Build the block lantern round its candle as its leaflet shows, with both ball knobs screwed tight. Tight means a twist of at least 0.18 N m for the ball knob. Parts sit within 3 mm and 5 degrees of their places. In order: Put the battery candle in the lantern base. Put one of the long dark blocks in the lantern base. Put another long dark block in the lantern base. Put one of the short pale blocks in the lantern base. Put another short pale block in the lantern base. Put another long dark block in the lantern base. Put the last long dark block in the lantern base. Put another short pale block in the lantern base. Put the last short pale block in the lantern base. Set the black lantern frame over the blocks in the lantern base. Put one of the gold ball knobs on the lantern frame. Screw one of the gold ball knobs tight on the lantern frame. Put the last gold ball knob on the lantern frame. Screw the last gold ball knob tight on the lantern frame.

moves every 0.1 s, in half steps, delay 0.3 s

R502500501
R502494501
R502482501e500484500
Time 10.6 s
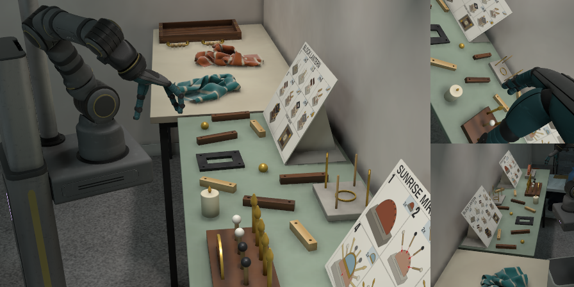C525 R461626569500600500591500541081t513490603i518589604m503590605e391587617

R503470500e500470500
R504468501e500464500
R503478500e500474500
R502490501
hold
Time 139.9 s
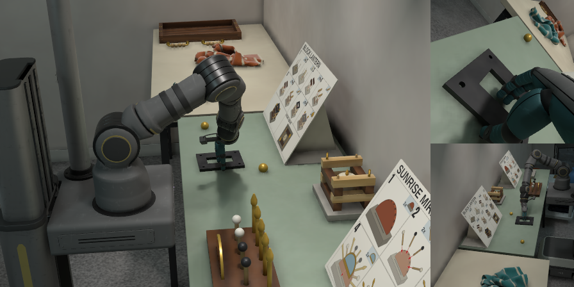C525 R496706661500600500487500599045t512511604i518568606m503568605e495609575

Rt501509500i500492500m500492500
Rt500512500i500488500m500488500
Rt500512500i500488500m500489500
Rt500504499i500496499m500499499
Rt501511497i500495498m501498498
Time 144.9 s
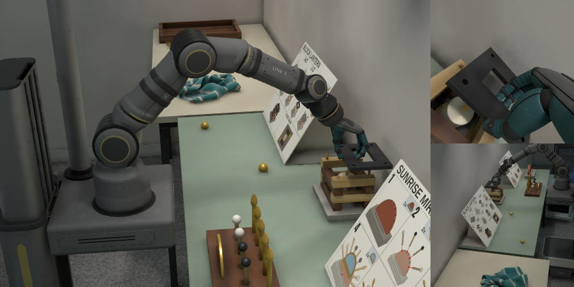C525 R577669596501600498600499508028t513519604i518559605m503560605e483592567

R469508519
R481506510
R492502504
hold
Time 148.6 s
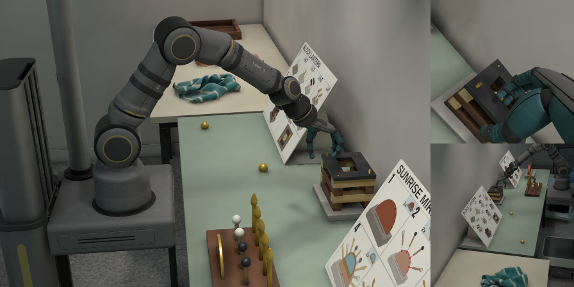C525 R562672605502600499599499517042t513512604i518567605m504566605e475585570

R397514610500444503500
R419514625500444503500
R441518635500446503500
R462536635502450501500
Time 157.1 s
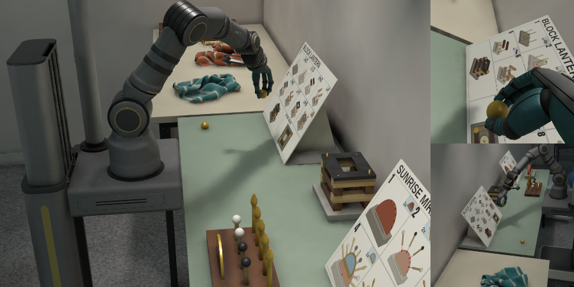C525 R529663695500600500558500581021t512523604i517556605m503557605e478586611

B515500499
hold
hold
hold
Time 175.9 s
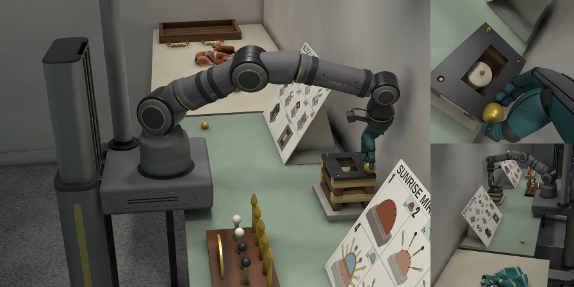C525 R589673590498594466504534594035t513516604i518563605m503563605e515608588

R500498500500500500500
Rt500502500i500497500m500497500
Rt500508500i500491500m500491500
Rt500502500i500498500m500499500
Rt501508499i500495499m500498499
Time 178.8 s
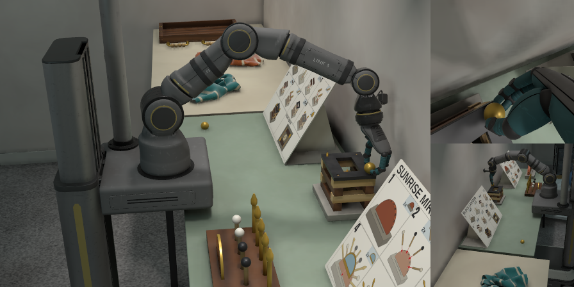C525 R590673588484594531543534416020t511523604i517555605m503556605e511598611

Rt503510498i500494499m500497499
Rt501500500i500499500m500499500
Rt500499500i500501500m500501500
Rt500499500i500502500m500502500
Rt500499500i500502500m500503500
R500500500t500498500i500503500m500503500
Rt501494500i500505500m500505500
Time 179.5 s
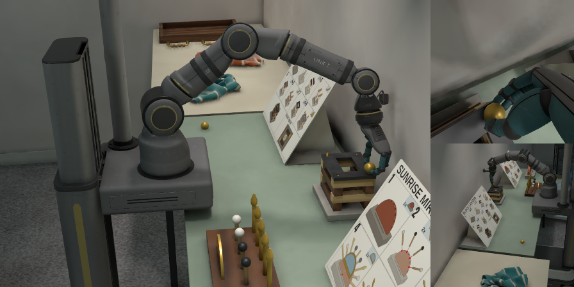C525 R591673588485594531541534416022t511521604i518556605m503556605e511598611

Rt501495500m500505500
Rt501497500i500503500m500502500
hold
R500500500500488500500t501500500i500501500
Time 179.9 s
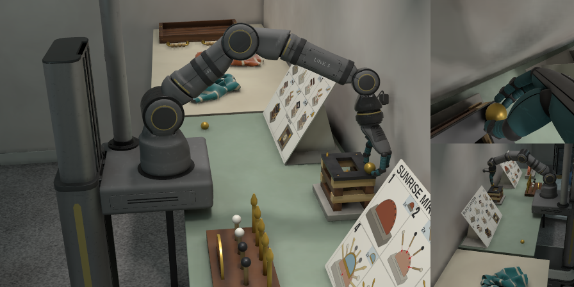C525 R591674589485594531542534416029t511518604i518560605m503561605e511598611

R502498501500468500500
R503498503500436500500
R503496505500406500500
R503496505500384500500
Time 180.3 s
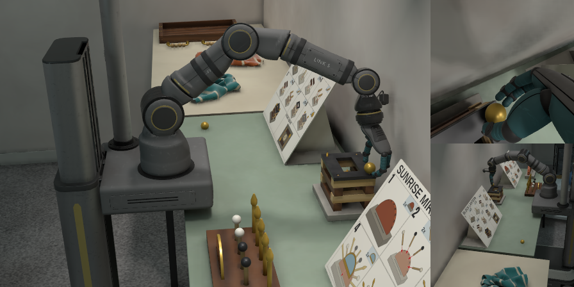C525 R591674589484594530543534416035t512515604i518563605m503563605e511598611

R502498507501374498500
R501498508501370498500
R499498507500368500500
R496498507500368500500
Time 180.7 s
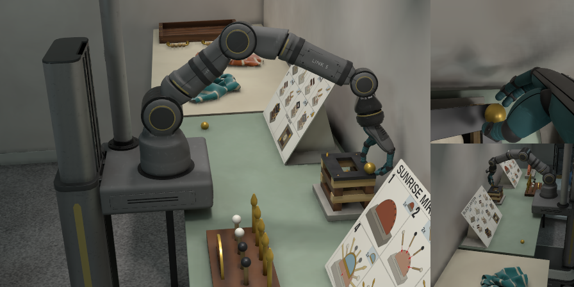C525 R591673589471594519577534446035t513515604i518563605m503563605e509596607

R495500506502368501500
R493500505502370501500
R493500502502370501500
R493500502500370500500
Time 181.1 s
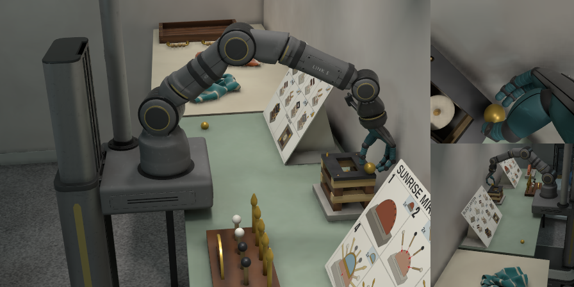C525 R590673590466594494593535515035t513515604i518563605m503563605e509596597

R492502501501368498500
R492502501502380501500
R491502498502402501500
R496502499500432500500
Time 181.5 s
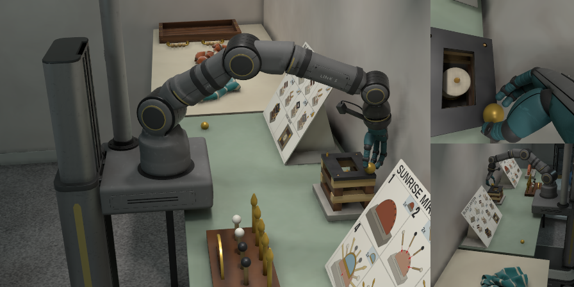C525 R590673590477594474562535570035t513515604i518563605m503563605e512602590

R498500499500464500500
hold
hold
hold
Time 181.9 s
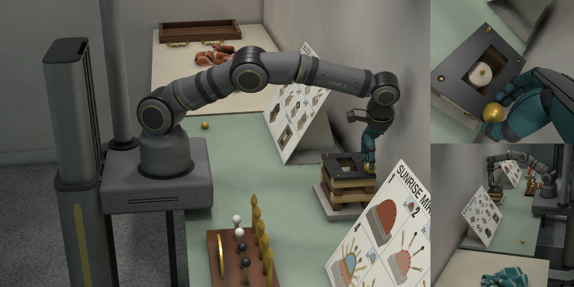C525 R589673590500594466500534594035t513515604i518563605m503563605e515609588

R497502500
Rt500503500i500498500m500498500
R497502500t500508500i500492500m500492500
Rt500504500i500496500m500497500
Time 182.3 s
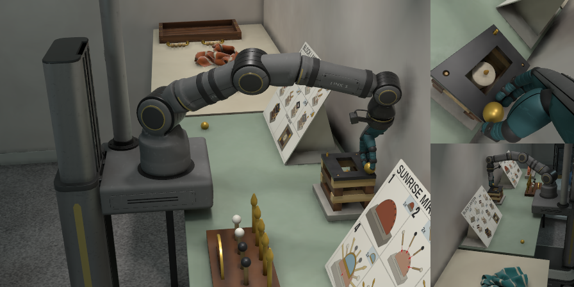C525 R589673590502594466495534594035t513515604i518563605m503563605e516610588

R500500500t500506499i500496499m500499500
Rt501512497i500494498m501499499
Rt502519494i500490497m501495498
R502500501500504500500
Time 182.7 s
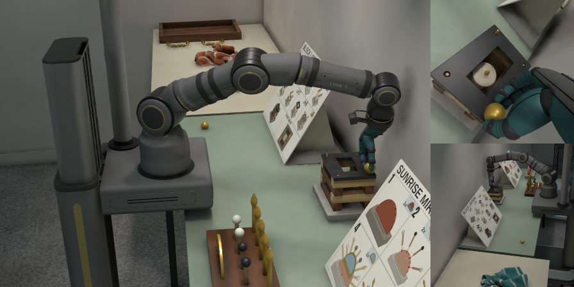C525 R589674590502594466495534594026t513520604i518557605m503559605e516609588

R503500503500522500500t501519495i499490498m500495499
R505500504500546500500i499490497
R506500502500580500500
R509502502500606500500t502519494
R510500500500624500500
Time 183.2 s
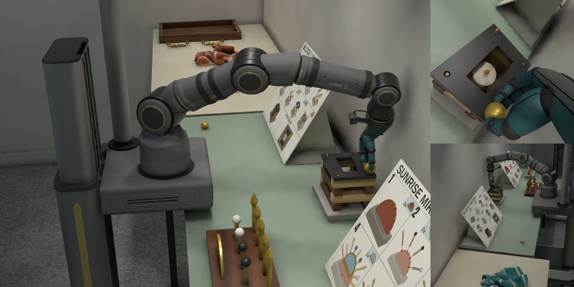C525 R589674590500594466498534594022t513522604i518555604m504557604e516609588

R510500498500630500500
R508500496498632499500
R507502495500630497500
R508500494500630497500
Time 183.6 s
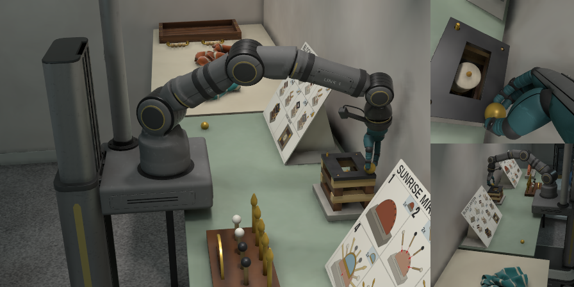C525 R589674590482594470547535581021t512522604i518555604m504557604e512603589

R506500492500630497500
R505502491500632500500
R502500491500632500500
R499502492500632500500
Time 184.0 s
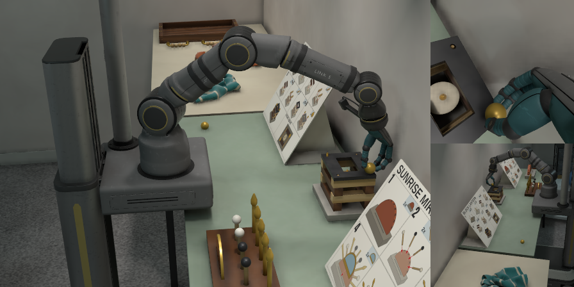C525 R590674590467594491591535524021t512522604i518555604m504557605e509597596

R498500490497628500500
R498500493497608500500
R497500495497584500500
R498502496499550502500
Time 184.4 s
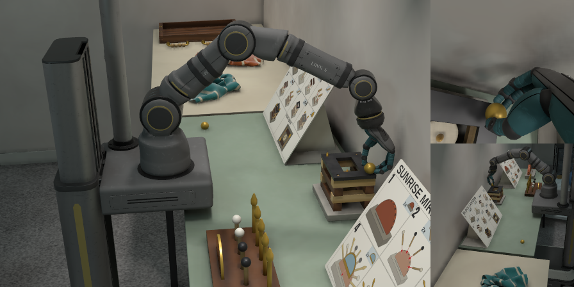C525 R591674589470594518581535453021t511523604i518555604m504557605e509595605

R498500499499524502500
Rt504518494m500494498
R500500500500502500500
hold
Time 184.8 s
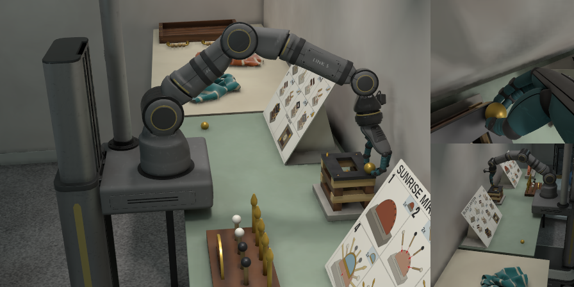C525 R591674589483594529547534419021t512523604i518555604m504558605e511598611

hold
Rt503513496i499492498m500496499
Rt501505499i500497499m500498499
Rt500499500i500501500m500501500
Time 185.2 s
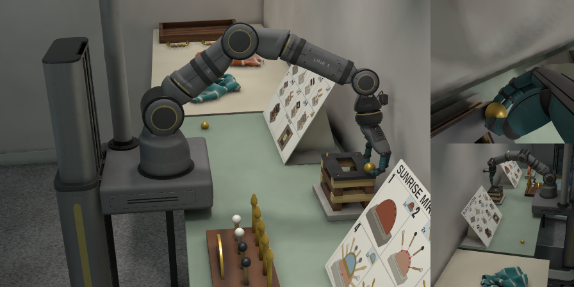C525 R591674589485594530542534416021t512523604i518556604m503558605e511598611

Rt500499500i500501500m500501500
Rt500499500i500502500m500502500
Rt500498500i500502500m500503500
Rt500496500i500504500m500505500
Ri500503500m500503500
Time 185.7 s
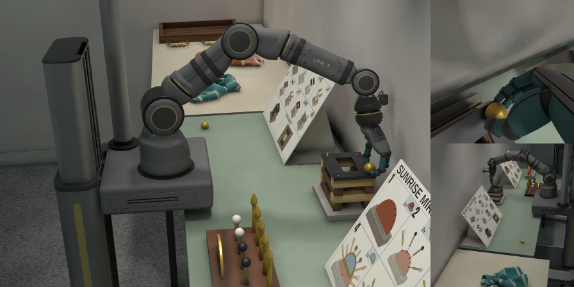C525 R591674589485594530542534416025t512521604i518558605m503559605e511598611

Rt500496500m500501500
Ri500501500
R498500499500496500500t501498500i500501500
R500500500500478500500
R502498501500454500500
R505498504500420500500i500501500
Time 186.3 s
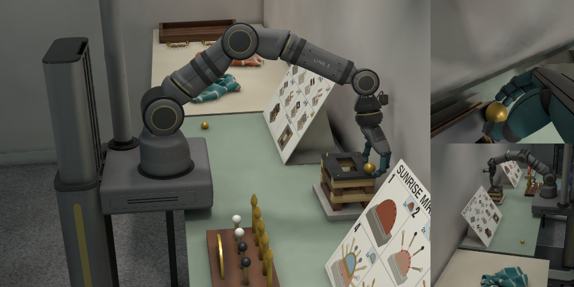C525 R591674589485594530542534416033t512516604i518561605m503563605e511598611

R503496505500394500500
R502498507500376500500
R502496507500370500500
R499498507500370500500
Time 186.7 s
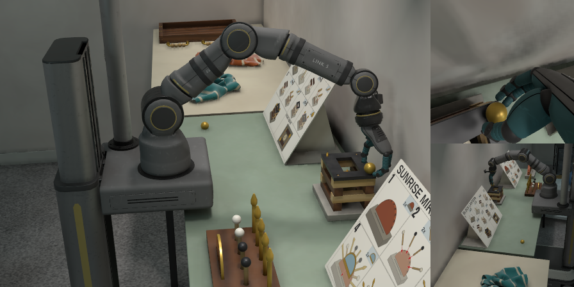C525 R590674589480594527555534424035t513515604i518562605m503563605e510597609

R498498506502370501500
R495498506502370501500
R495498506502368501500
R493500505503368500500
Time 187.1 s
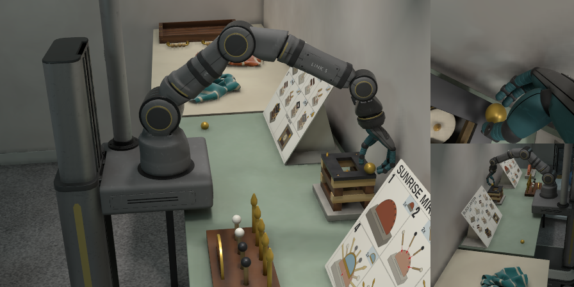C525 R590674590466594507591534479035t513515604i518563605m503563605e508595601

R493500502503368500500
R493502499500370500500
R493502499500374500500
R493502499500392500500
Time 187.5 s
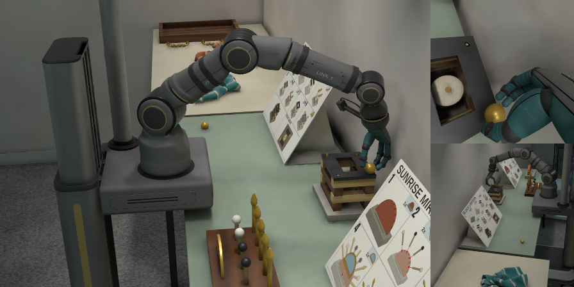C525 R590673590472594479574535557035t513515604i518563605m503563605e510599592

R494502501502416501500
R496502499500448500500
hold
Ri500500501
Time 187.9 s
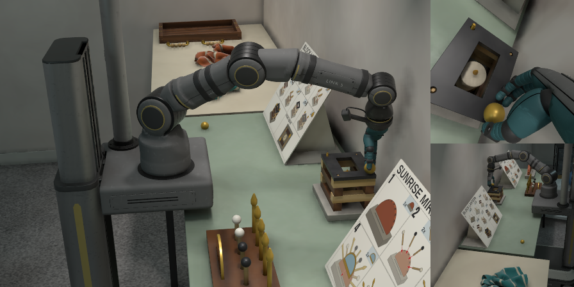C525 R589674590494594466516535592035t513515604i518563605m503563605e514607588

hold
hold
hold
R498500499t500502500i500497500m500498500
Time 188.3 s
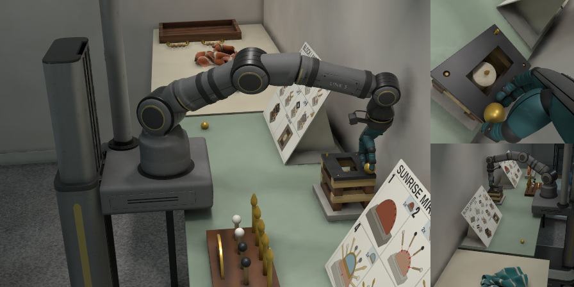C525 R589674590502594466495534594035t513515604i518562605m503563605e516609588

Rt500508500i500495500m500492500
Rt500511501i500494500m500490501
Rt500506501i500494500m500496501
Rt500497500i500494500
Rt500508497i500496498m501497498
Rt501516495i500493497m501494497
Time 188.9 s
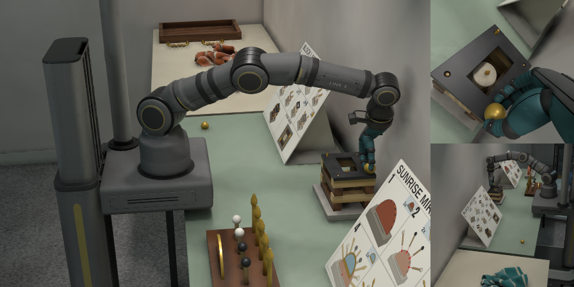C525 R589674590502594465495535594024t513520605i518557606m503556606e515609588

Rt501517496
R500500500500504500500i499493498
R502500501500522500500
R504500501500546500500
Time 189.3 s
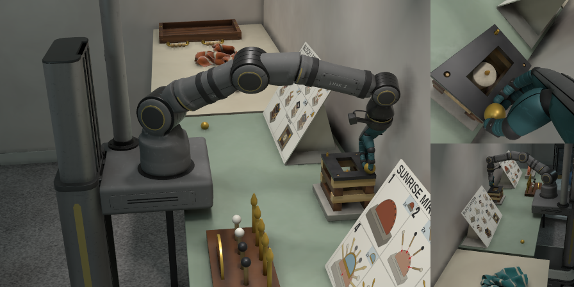C525 R589674590502594465495535594022t513521604i518555605m504556605e515609588

R507500501500580500500
R508500499500606500500
R508500499501624498500
R508500496501628498500t502516495i500492498m500494498
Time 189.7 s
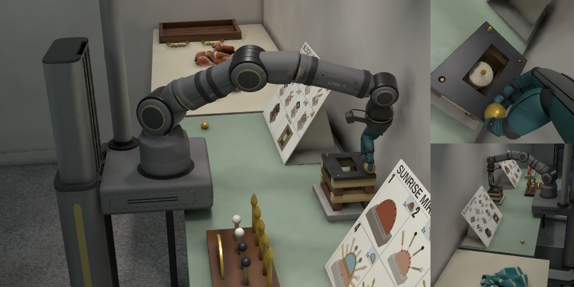C525 R589674590498594465505535594022t513521605i517555605m504556605e515608588

R507500495501630498500t502518495i500491498
R508500494500630500500t503520494i500490497m500493498
R506500492500632500500t503520493i499489496m500492497
R505500491500632500500
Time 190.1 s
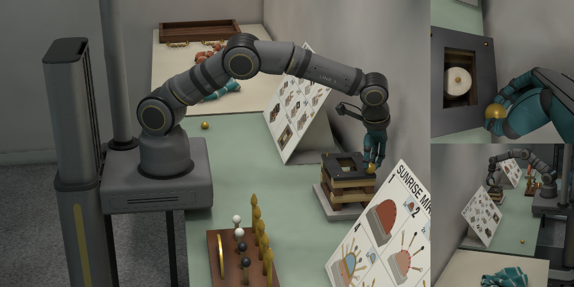C525 R590674590475594476569535564021t512522604i518555605m504556605e511601590

R502500491498632499500i499489497
R500500490498630499500
R498500490500630500500
R496500492500626500500
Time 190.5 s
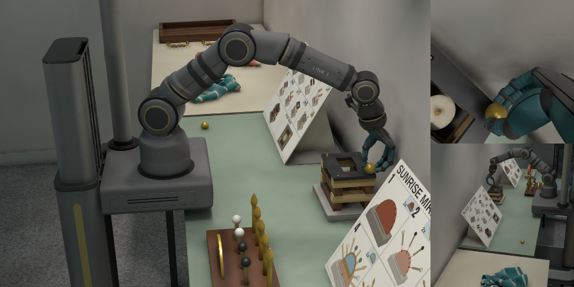C525 R590674590465594501594535496021t512522604i517555605m503556605e509596598

R495500493500610500500
R495500496497586500500
R497500497499552502500
Rt502516496i500490497m500493498
